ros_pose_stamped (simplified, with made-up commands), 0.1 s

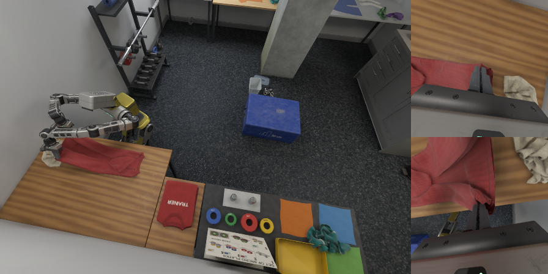R 410 -109 1075, 10 12 -99, 46 -89 -6, 3. L 608 -8 1072, 42 27 -87, 45 -89 -6, 2. Base. Camera 408 1193 2361, -41 -26 -87, -57 82 2
right_pose: {position: {x: 0.4102, y: -0.1087, z: 1.0748}, orientation: {x: -0.969, y: -0.235, z: -0.060, w: 0.046}}
right_gripper: {position: 0.0031}
left_pose: {position: {x: 0.6084, y: -0.0085, z: 1.0720}, orientation: {x: -0.941, y: -0.218, z: -0.244, w: 0.088}}
left_gripper: {position: 0.0022}
base: {forward: 0.0000, left: 0.0000, turn_left: 0.000}

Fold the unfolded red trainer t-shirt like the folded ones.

right_pose: {position: {x: 0.4102, y: -0.1087, z: 1.0939}, orientation: {x: -0.969, y: -0.235, z: -0.060, w: 0.046}}
right_gripper: {position: 0.0034}
left_pose: {position: {x: 0.6084, y: -0.0085, z: 1.0920}, orientation: {x: -0.941, y: -0.218, z: -0.244, w: 0.088}}
left_gripper: {position: 0.0028}
